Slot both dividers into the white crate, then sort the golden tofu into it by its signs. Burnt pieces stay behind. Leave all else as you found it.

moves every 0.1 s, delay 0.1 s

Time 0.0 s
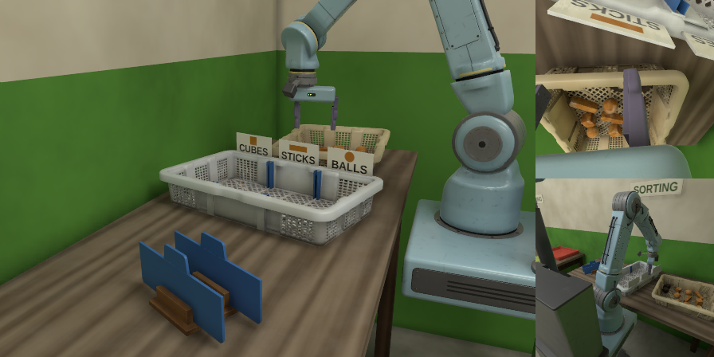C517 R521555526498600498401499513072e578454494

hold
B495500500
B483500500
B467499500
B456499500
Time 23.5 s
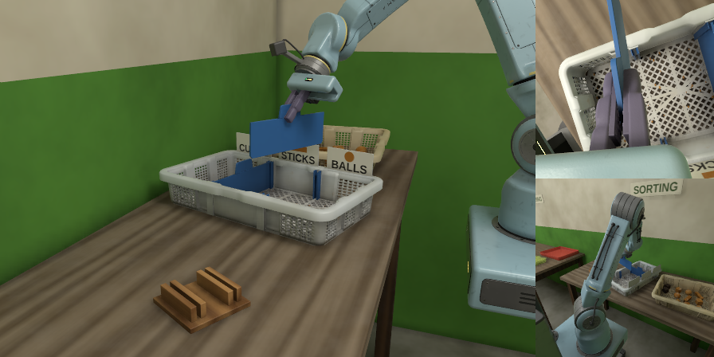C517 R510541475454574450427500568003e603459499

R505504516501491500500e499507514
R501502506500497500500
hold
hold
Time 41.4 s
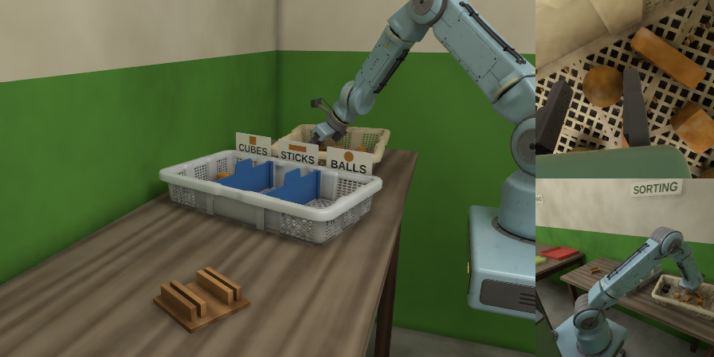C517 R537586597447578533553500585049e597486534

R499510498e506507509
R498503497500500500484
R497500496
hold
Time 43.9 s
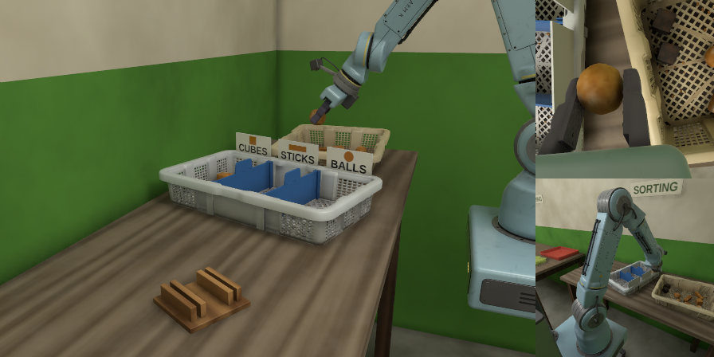C517 R532552536444580522537500593034e605454487

R497504444499509499500
R498506448499514499500
R499507452499517499500
R499507461499514499500
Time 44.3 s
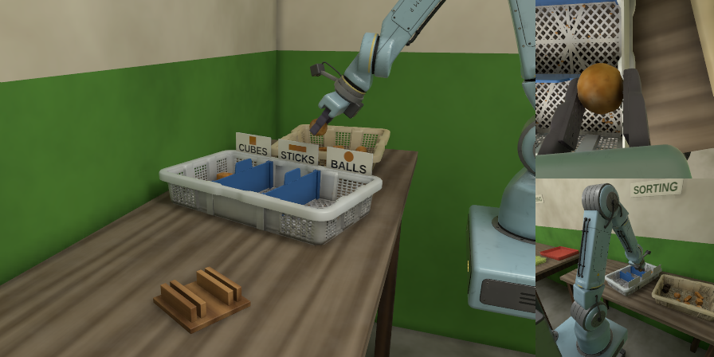C517 R530554511448581528547500588034e608452477

R499506471500509499500
R499504485
R500501495500501500500
hold
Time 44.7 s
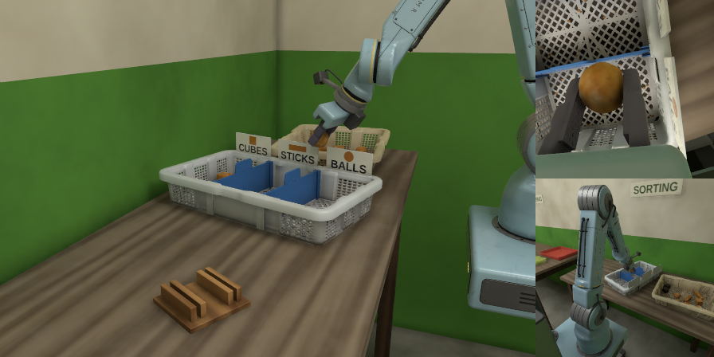C517 R530556498454582535560500580034e605452472

R500500500
hold
R500501500
R499508499
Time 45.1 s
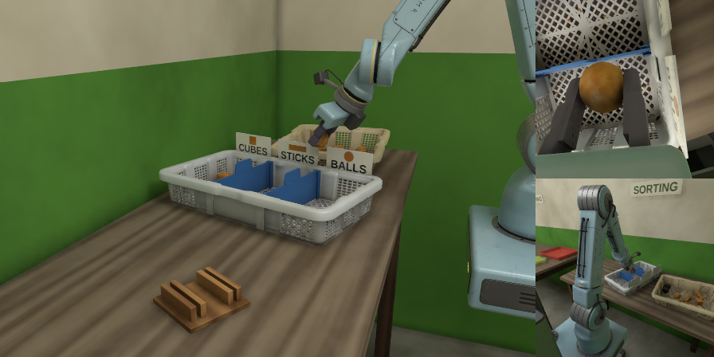C517 R530556498454582535560500580034e605452472

R499517497
R499528496
R499535495500499500500
R498540494e464519523
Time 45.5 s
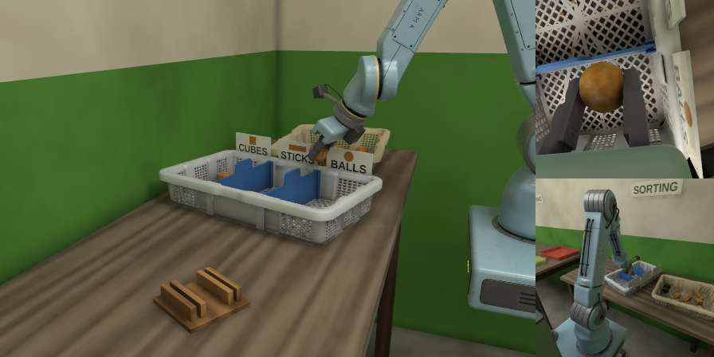C517 R530565497454582535560499580034e599454474

R498543494499499501500e461524527
R498540496e463525524
R499534497
R500526499
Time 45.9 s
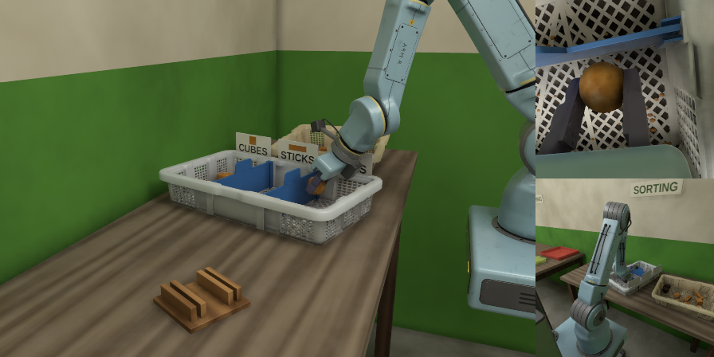C517 R529583495454582534559500581034e583464484

R500518500500500500511
R501509501
R502503502e499503509
R502500503e502502511
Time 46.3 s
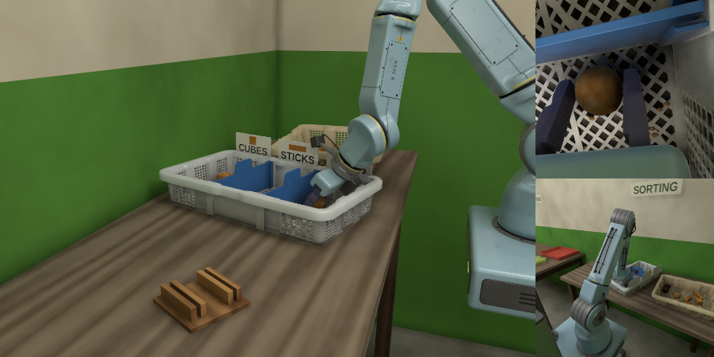C517 R529590495454582534559500581045e575470489

R502500503e503501509
R501500502e502500505
Re501500502
hold
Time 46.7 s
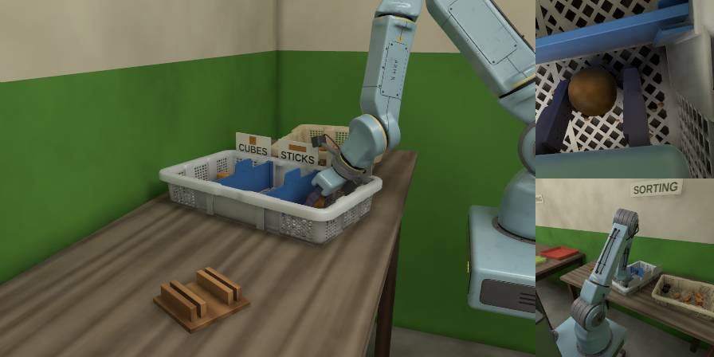C517 R530590496454582534559500581045e576471492

hold
R500490500
R500479500
R501467500
R501460501
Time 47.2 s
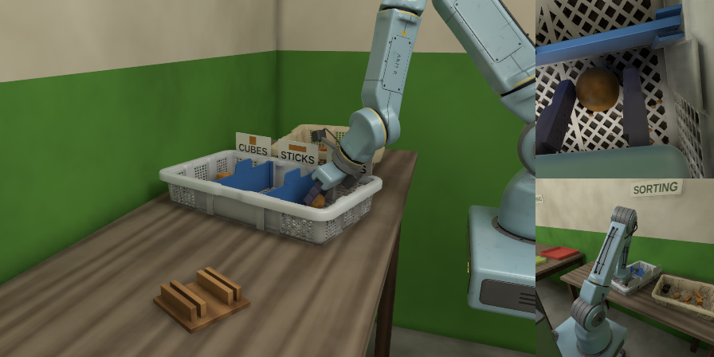C517 R530585496453582534559500581045e580467490

R501454504
R502453509501500499484
R503457522502501501500
R505463534503501505500
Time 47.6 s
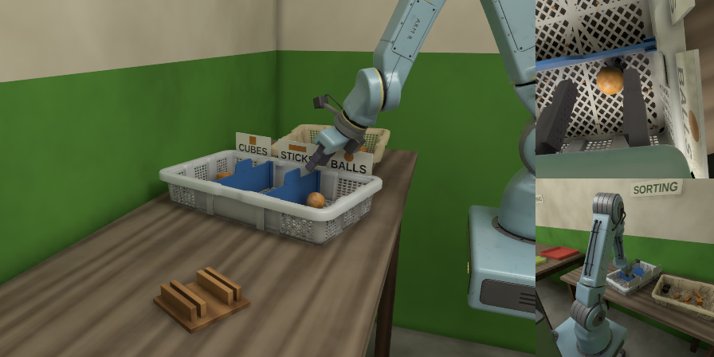C517 R531566498454582534559500581045e598455478

R506477540504501506500
R505489537505501506500
R504496536505501506500
R506498541504502505500
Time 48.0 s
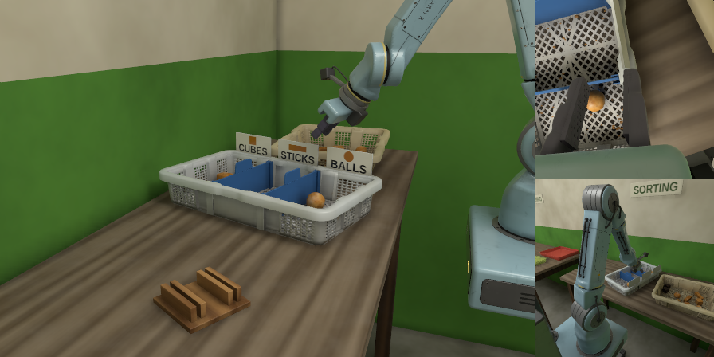C517 R533555513448576539560500580028e608452479

R508499548503502503500
R509501554501502501500
R510504556499502498500
R510507555497502496500
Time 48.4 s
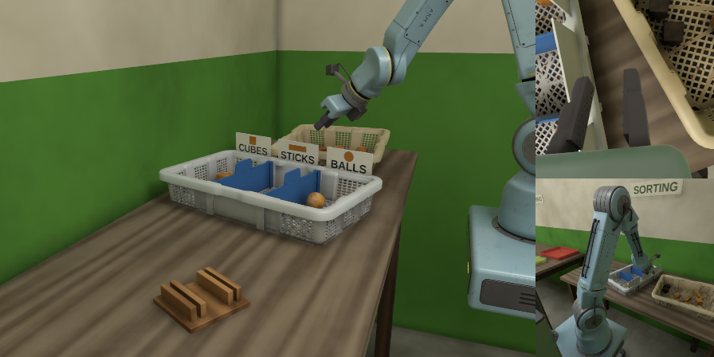C517 R536555534446572544563500578029e609454490

R510510554496502496500
R510513554496502496500
R510515553497502496500
R509516549498502497500
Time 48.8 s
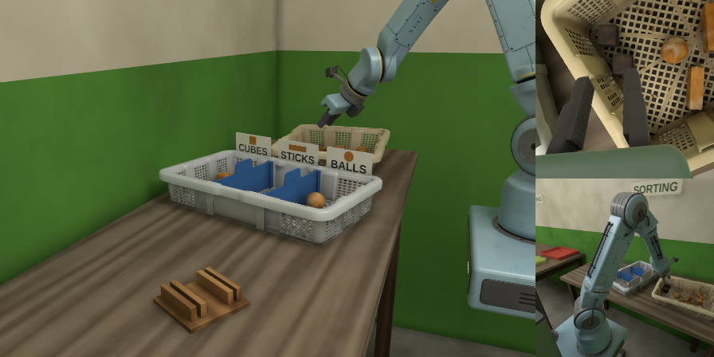C517 R541559558452577541565500576029e609459503

R508516543
R506514534500501500500
R505510524500501500500
R502506513
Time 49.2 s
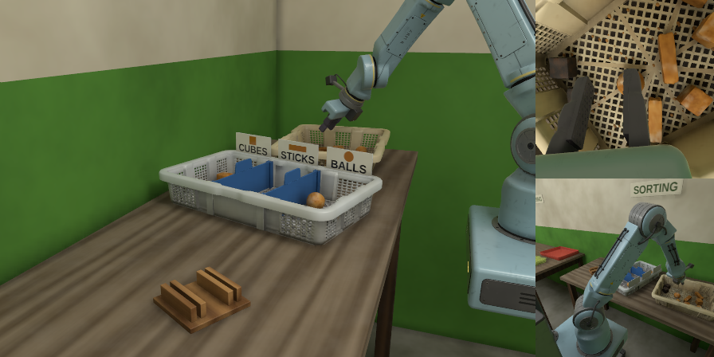C517 R544566577455579540567500575029e608466517

R501502506
hold
hold
R501501500
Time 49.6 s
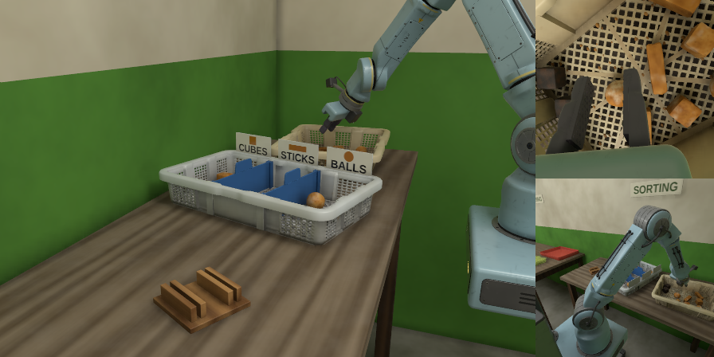C517 R545568580455580541567500574029e609468520

R504507504
R509515510
R515524517
R517530519
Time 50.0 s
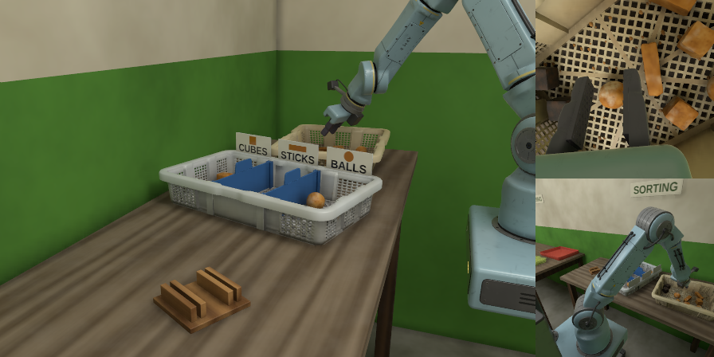C517 R547571582455580541567500574029e610470523

R515534516
R509534510
R504527504
R502519501500500500497
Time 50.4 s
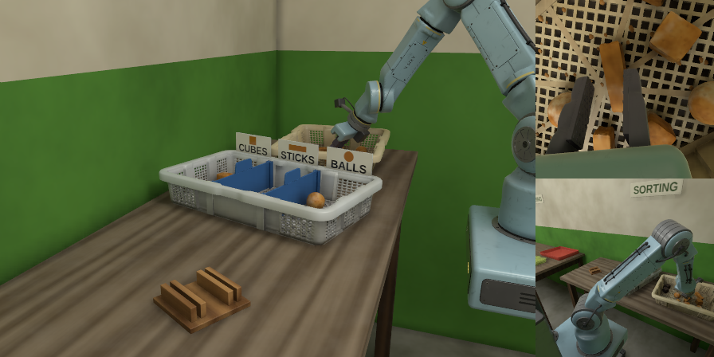C517 R553585589455580540567500574029e616480537

R499509498
R498503497500500500488
R498500498
R499500499
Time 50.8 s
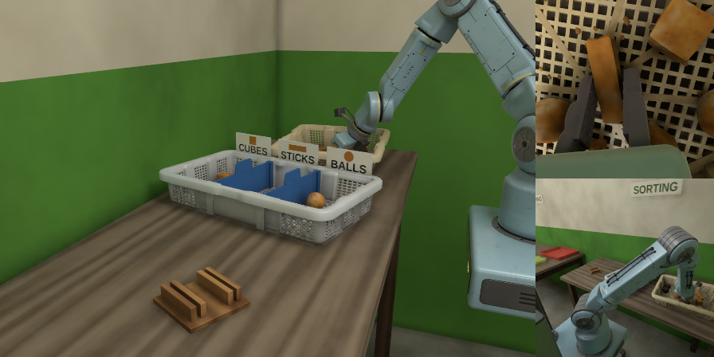C517 R553590588455580540567500574019e616484540

hold
hold
hold
R500488500
R500475500
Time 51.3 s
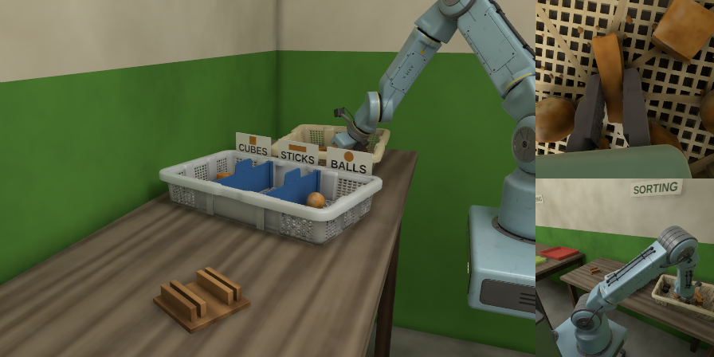C517 R553590588455580540567500574017e616484540

R499462498
R497453497
R494447491
R489447484500499500500
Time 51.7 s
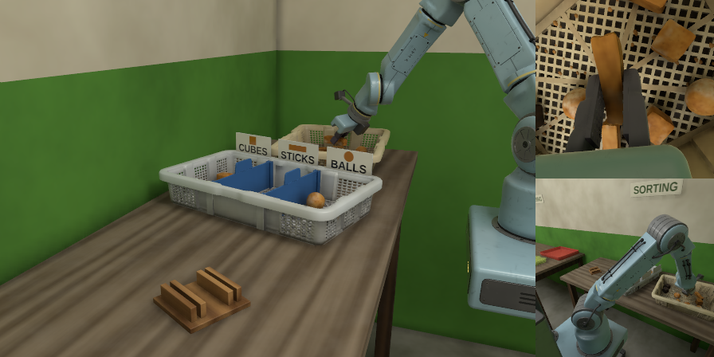C517 R552575588455579541567500574017e615473529

R481454473500494499500
R474461464499489498500
R469475457499485498500e497487475
R466486451499482498500
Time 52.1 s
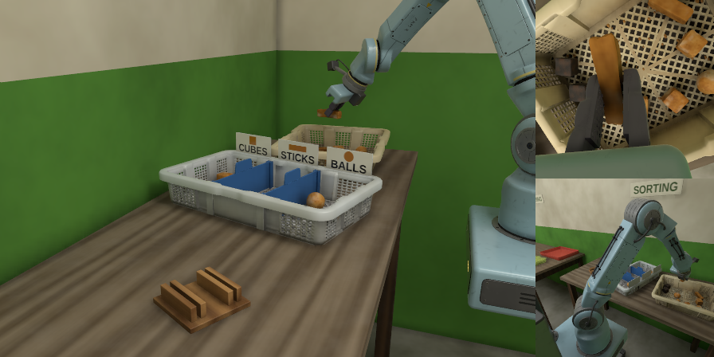C517 R544554577452580536560500580017e611462511

R465494449499481498500
R464498448499481498500
R464500448499481498500
R465501448499481498500
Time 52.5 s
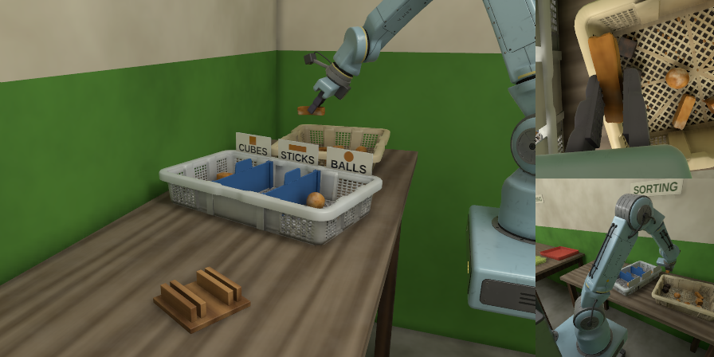C517 R529550555447582521536499593017e609459505

R465501448499481498500
R465500449499481498500e484504498
R465500449500482499500e483505498
R466501449500482499500e479507497
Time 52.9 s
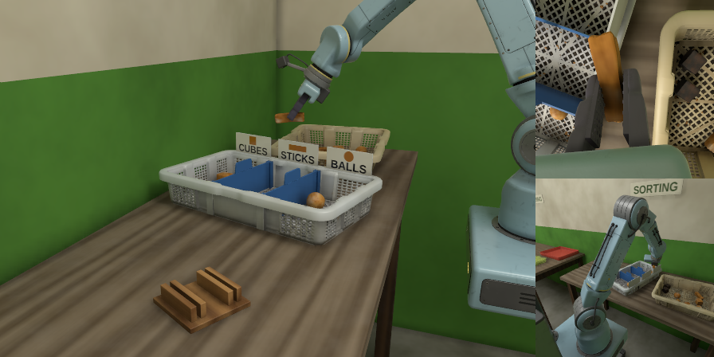C517 R513550532446584504508500600017e602460502

R465502448500481498500e476509496
R467503450500482498500
R468505453500483498500
R471507456500484498500
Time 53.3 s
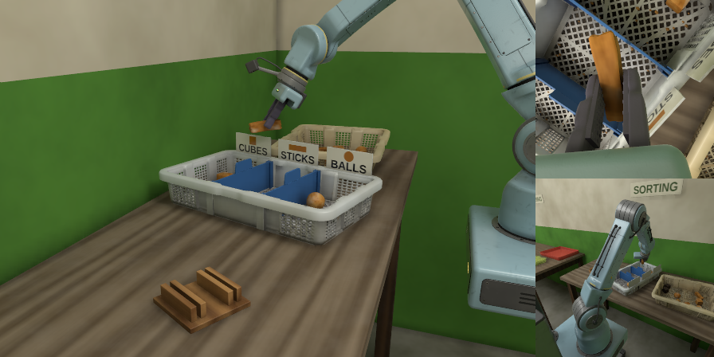C517 R498551510449585490480500598017e592464500

R477507466500487499500
R484505475500490500500
R492503487500495500500
hold
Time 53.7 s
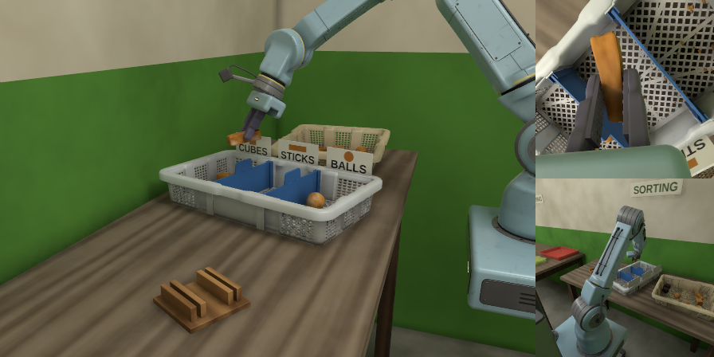C517 R488554494454587480461500592017e582469498

hold
hold
hold
R499509499
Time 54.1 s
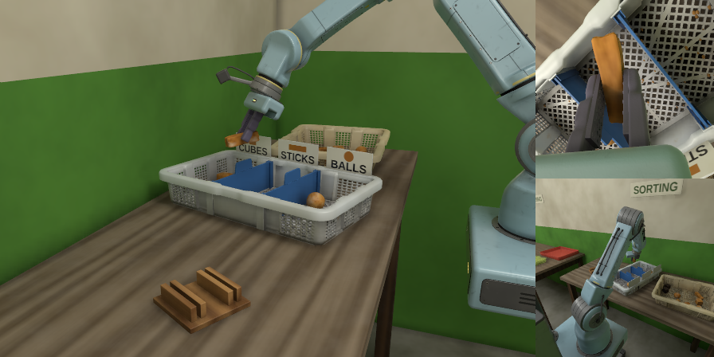C517 R487554493454587480460500592017e581469498

R498519498
R497530497
R497537497e484517510
R497544496e481521512
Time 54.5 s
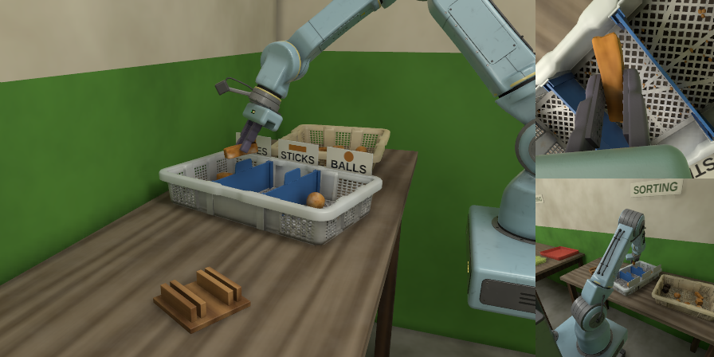C517 R487562493454586480460500592017e578472500

R497546496e479522510
R498541497e481521508
R500535498e485519508
R500526500e489515507
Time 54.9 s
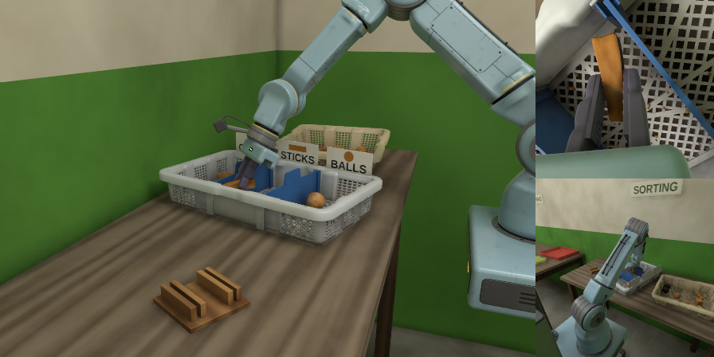C517 R485581491454587480460500591017e569481504

R500517501500500500508e493511505
R500508501e497506503
R499502502
R499500502
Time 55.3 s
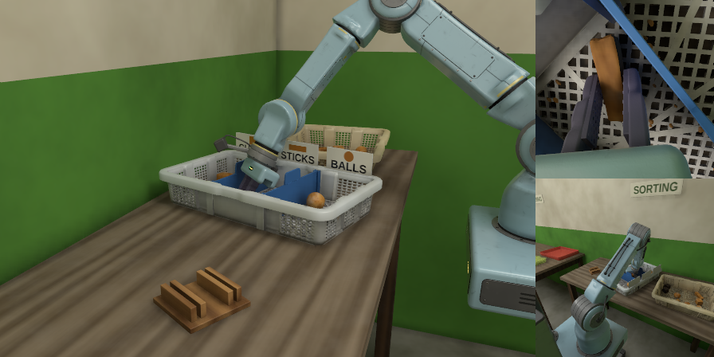C517 R486589491454587480460500591023e566487506

R499500502
hold
R500500501
hold
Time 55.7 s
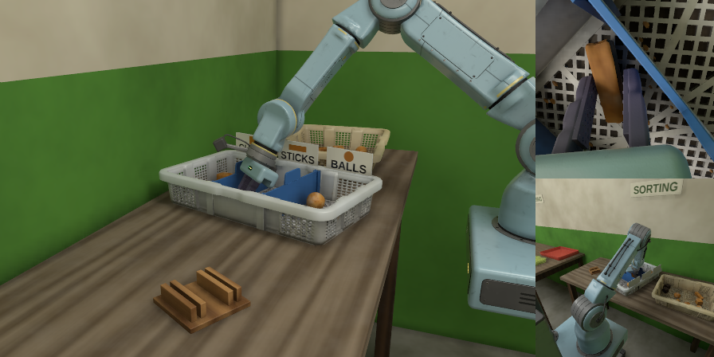C517 R485589492454587480460500591025e566487507

hold
R500490499
R500478500
R501466500
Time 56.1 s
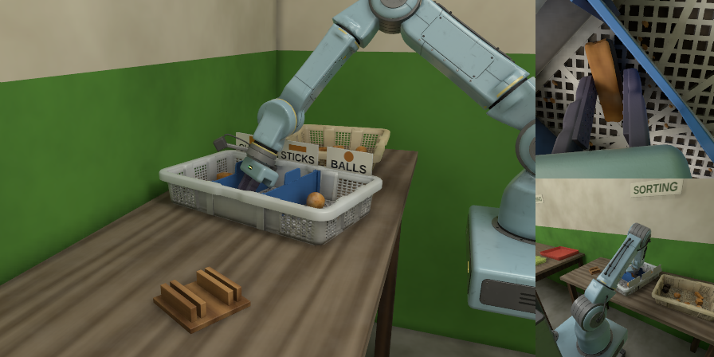C517 R485588492454587480460500591025e566486506

R502459502
R506452508
R512451515500501500523e530475498
R520459526500507500500e533476500
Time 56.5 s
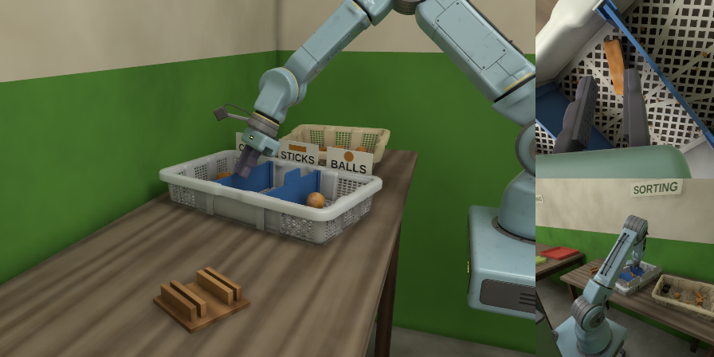C517 R486570493454587480460500592025e575476503

R526469535500512501500
R530481540499515502500
R532491544499518502500
R533498546500518502500
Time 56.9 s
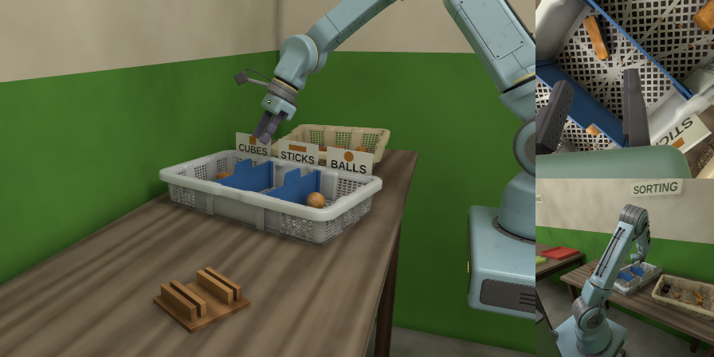C517 R497556507450586487475500597048e589466503

R533500545500517502500
R535502546500518502500
R534505545500518502500
R534508546501518501500
